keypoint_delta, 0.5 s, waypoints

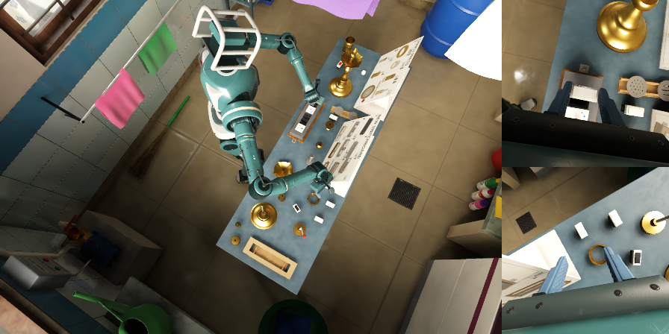R 276 1505 349, 25 93 -26, -72 0 -70, 61. L 287 1576 922, 26 87 42, 86 0 -52, 44. Base. Camera 2437, -6 95 31, 100 6 0

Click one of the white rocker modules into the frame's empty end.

R518545453476503444433503525 L500500500495500503505500497 B500500500
